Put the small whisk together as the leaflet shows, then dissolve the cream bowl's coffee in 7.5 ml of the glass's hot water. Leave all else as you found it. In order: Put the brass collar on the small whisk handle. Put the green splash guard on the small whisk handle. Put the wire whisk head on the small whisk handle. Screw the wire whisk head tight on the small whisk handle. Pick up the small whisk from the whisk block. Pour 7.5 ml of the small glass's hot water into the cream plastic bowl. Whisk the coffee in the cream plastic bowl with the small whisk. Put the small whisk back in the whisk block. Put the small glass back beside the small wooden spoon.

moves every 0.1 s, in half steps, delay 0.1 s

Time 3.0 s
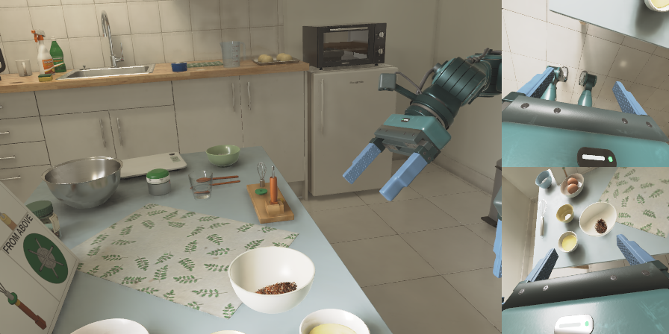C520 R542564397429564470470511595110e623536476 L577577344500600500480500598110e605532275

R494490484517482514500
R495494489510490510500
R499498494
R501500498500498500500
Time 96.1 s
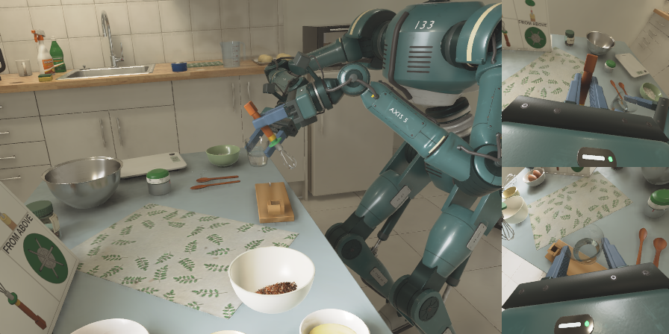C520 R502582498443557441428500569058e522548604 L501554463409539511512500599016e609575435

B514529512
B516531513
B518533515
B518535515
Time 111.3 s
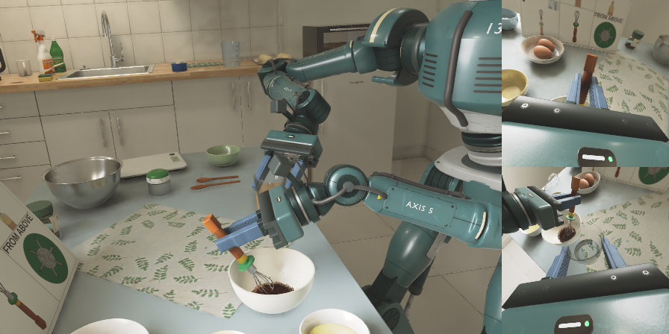C520 R508580434455557432416500555057e517541544 L485584394408539495494499600016e608580388

L547498510
L516500537
L473500540
L460500502
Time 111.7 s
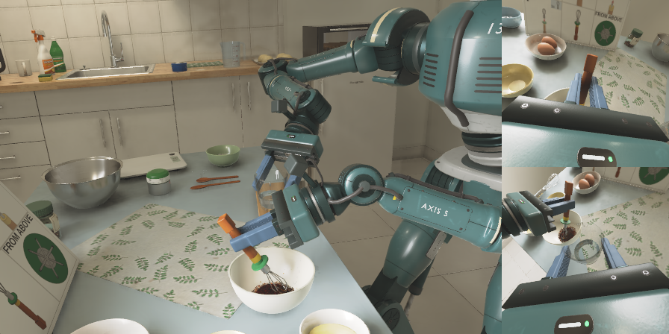C520 R508580434455557432416500555057e517541544 L487584399408539495494499600016e609583391

L474500460
L516500462
L549498492
L530498527
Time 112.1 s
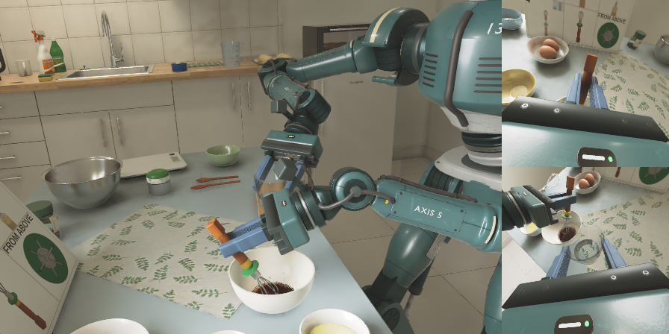C520 R508580433455557432416500555057e517541544 L489584393408539495494499600016e612582387

L490500547
L462502517
L460500473
L501498460500500500500
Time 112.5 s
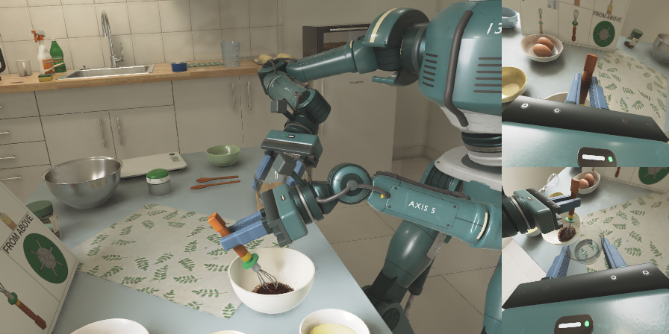C520 R508580434455557432416500555057e517541544 L484584396408539495494499600016e607580390

L542498473
L538498516
L507500546e501510520
L470500530
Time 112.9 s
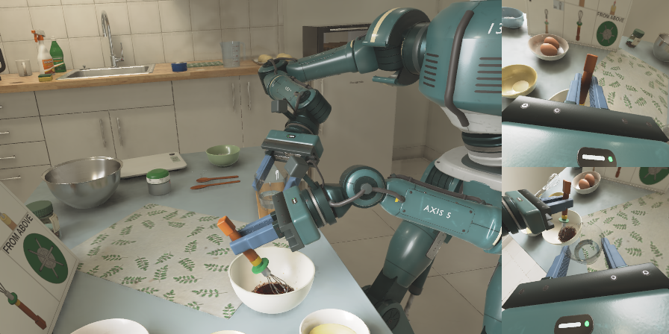C520 R508580434455557432416500555057e517541544 L490584398408539494494500600016e611583389

L453500487
L486500464
L530500463
L542498499
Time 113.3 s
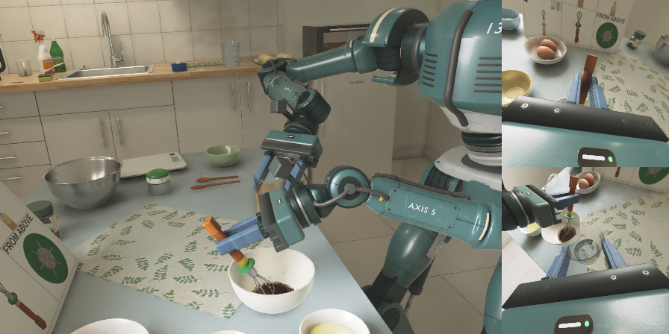C520 R508580434455557431416500555057e517541544 L487584393408539494494500600016e610581387

L525498538
L483500536
L453500509
L473500472
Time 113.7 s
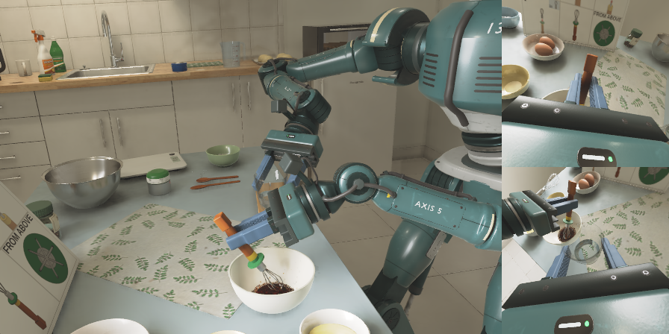C520 R508580434455557432416500555057e517541544 L485584398408539494494500600016e608581391

L511500455
L537498484
L540498527
L500500539
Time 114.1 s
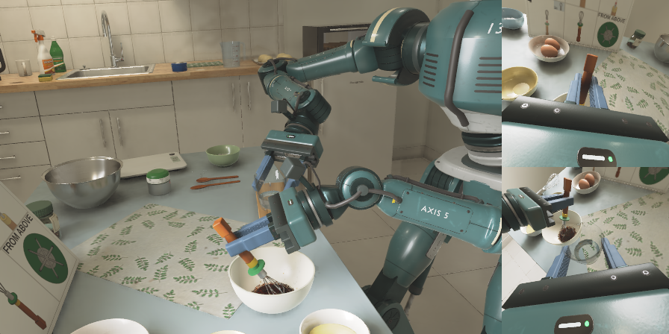C520 R508580434455557432416500555057e517541544 L491584395408539494494500600016e612583388

L461500529
L473500501
L505500479
L515500478
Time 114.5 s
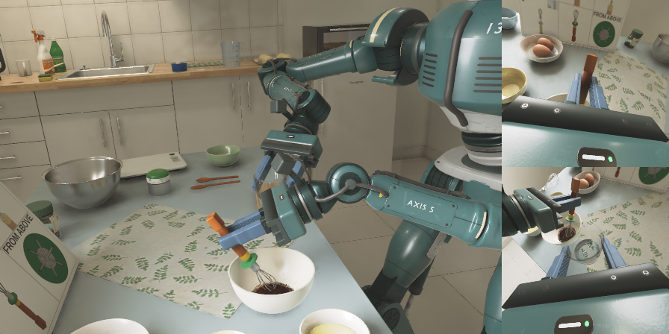C520 R508580434455557432416500555057e517541544 L487584397408539494494500600016e609582390

hold
hold
hold
hold
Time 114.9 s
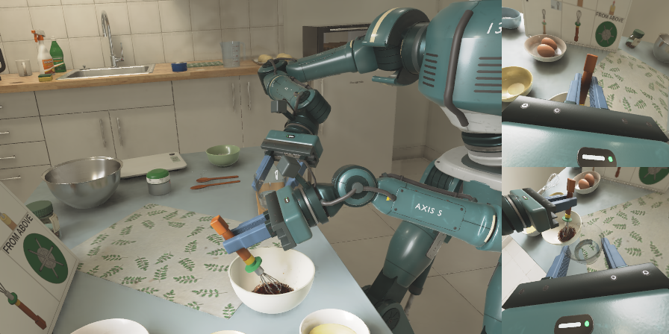C520 R508580434455557432416500555057e517541544 L487584396408539494494500600016e610582389

hold
hold
L487498515
L480498525
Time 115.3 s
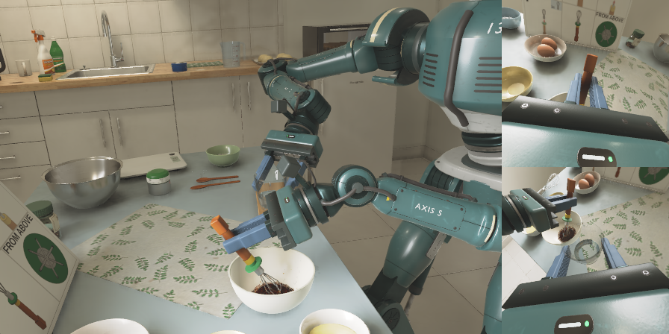C520 R508580434455557432416500555057e517541544 L486584397408539495494500600016e609582390

L513500513
L544500491
L526500465
L487502452
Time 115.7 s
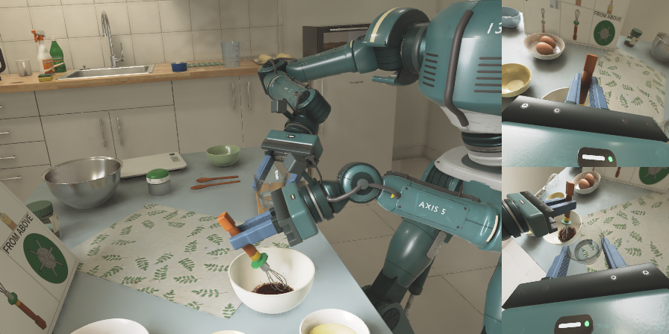C520 R508580434455557432416500555057e517541544 L490584395408539494494500600016e612583389

L461500483
L459500525
L497498544e491506520
L535498534
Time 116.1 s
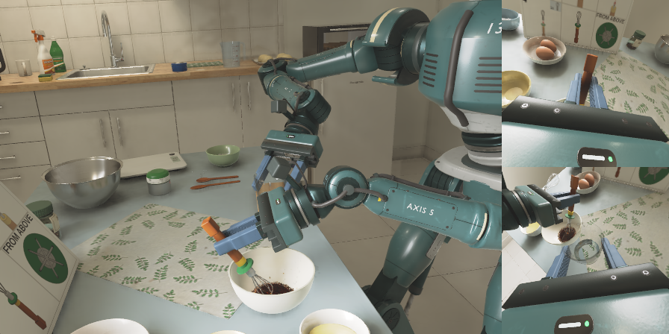C520 R508580434455557432416500555057e517541544 L485584397408539494494500600016e607581390

L542500492
L523500460
L484502463
L453500487
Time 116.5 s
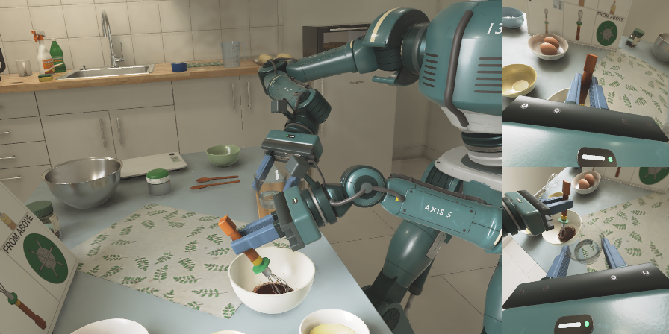C520 R508580433455557432416500555057e517541544 L489584393408539494494500600016e611582387

L468498526
L502498547
L534500525
L547500488
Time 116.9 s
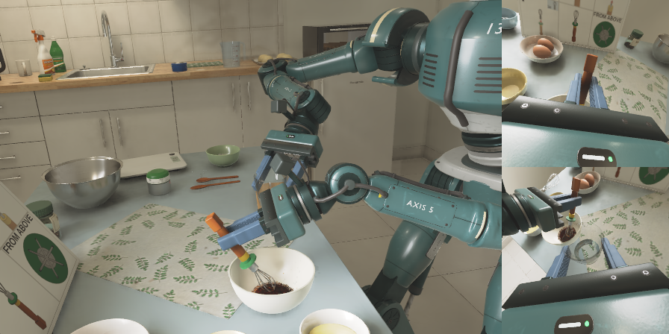C520 R508580434455557431416500555057e517541544 L487584399408539494494500600016e609583391

L517500461
L475500459
L457500495
L466498535
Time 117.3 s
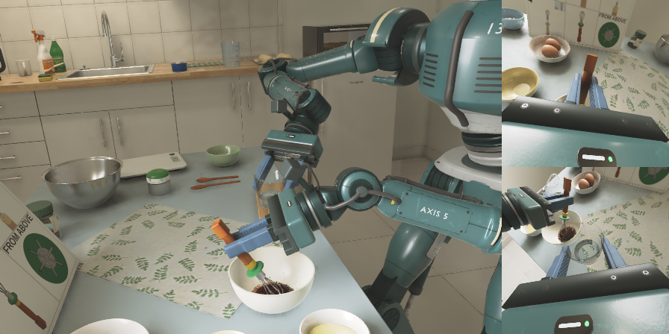C520 R508580434455557432416500555057e517541544 L485584393408539495494499600016e608580388

L506498541
L543500522
L538500483
L511500455
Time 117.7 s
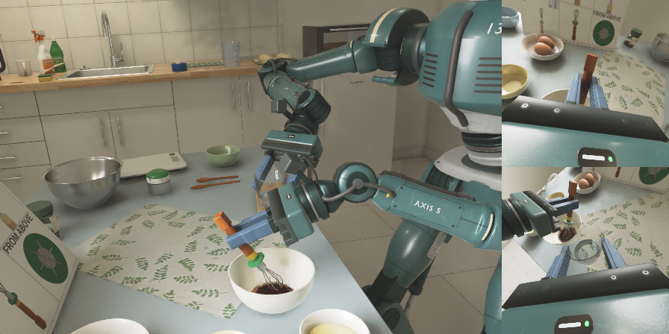C520 R508580434455557431416500555057e517541544 L490584397408539494493500600016e612583389

L474500468
L452500499
L474498535
L513498548
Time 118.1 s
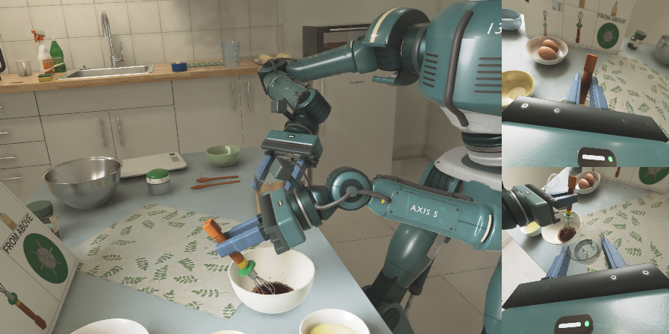C520 R508580434455557432416500555057e517541544 L484584396408539495494500600016e607580390

L540500515e532518495
L541500475
L505502457
L465500466
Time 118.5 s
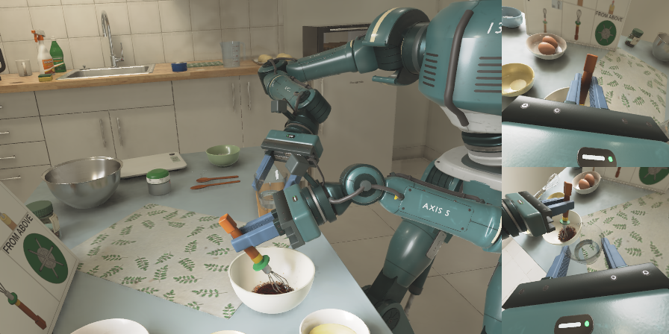C520 R508580433455557432416500555057e517541544 L490584394408539494494500600016e612582387

L459498506
L478498543
L517498538
L547500513
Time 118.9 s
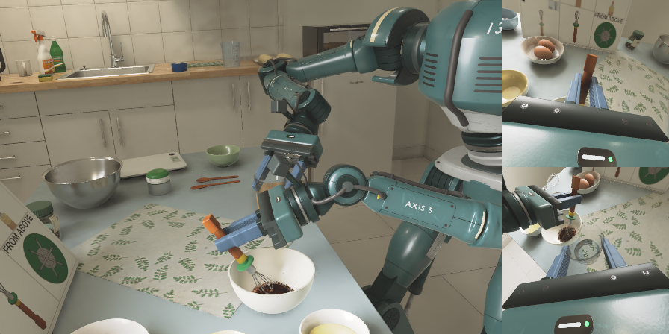C520 R508580434455557432416500555057e517541544 L486584398408539494494500600016e608582391

L532502474
L499500451
L465498474
L455500513
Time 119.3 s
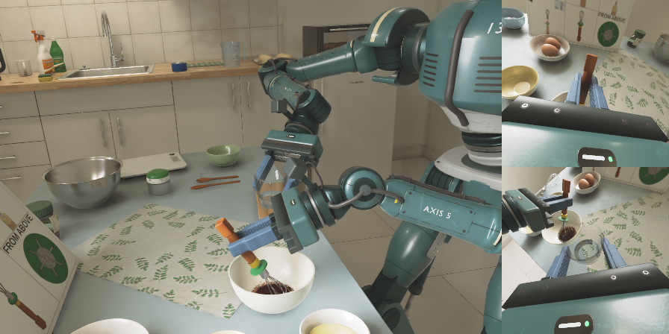C520 R508580433455557432416500555057e517541544 L487584392408539495494500600016e610581387

L485500540
L524498543
L542498506
L536500469
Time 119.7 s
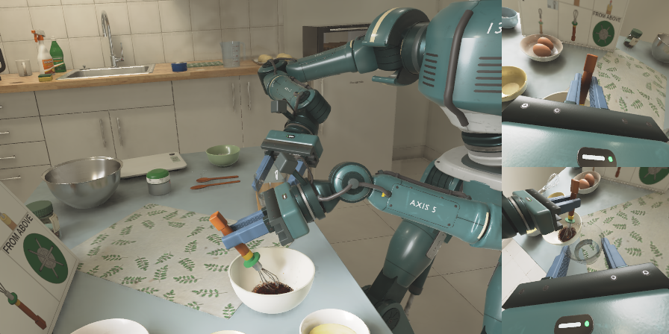C520 R508580434455557431416500555057e517541544 L489584398408539494493500600016e611583390

L504502473
L475500498
L476498510
hold
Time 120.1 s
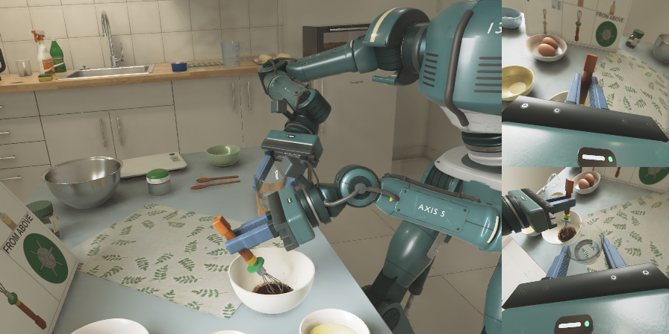C520 R508580434455557432416500555057e517541544 L487584396408539494494500600016e610582389

hold
hold
L500500500
hold
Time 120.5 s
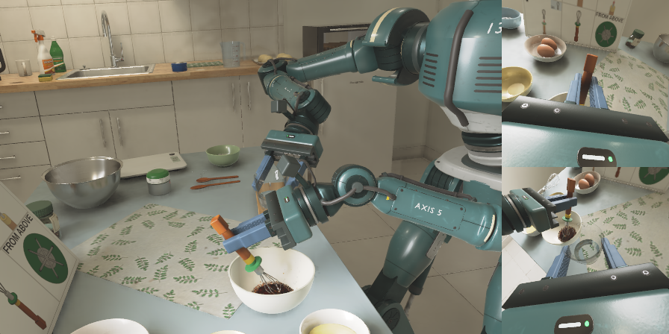C520 R508580434455557432416500555057e517541544 L487584396408539494494500600016e610582389

hold
hold
L509498480
L521496466
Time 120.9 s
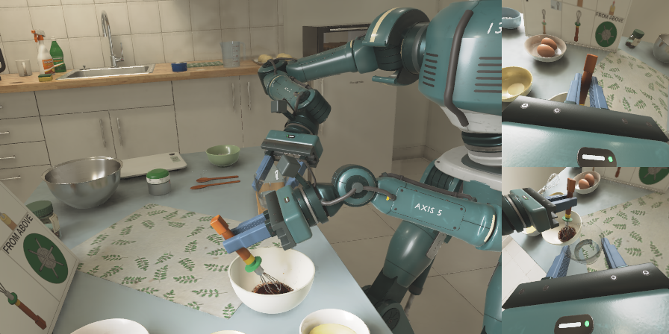C520 R508580434455557432416500555057e517541544 L488584394408539494494500600016e610582388

L527496489
L524500528
L506500545
L484500545e479502524
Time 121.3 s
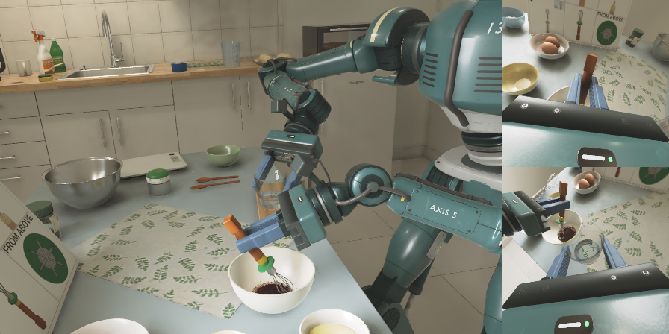C520 R508580434455557432416500555057e517541544 L492583397408539494494500600016e613584389

L465500530
L457500507
L461498483
L476500464
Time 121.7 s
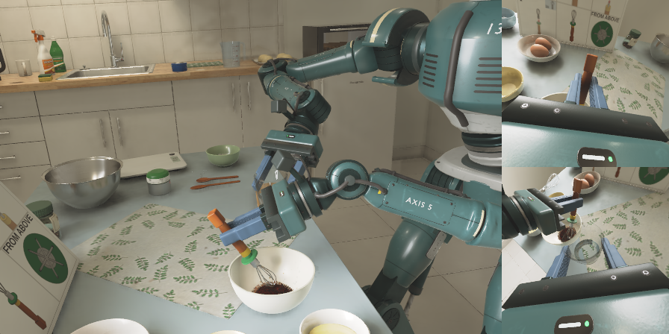C520 R508580434455557432416500555057e517541544 L484584399408539494494500600016e606581392

L497500454
L511500459
L502498494
L490498529
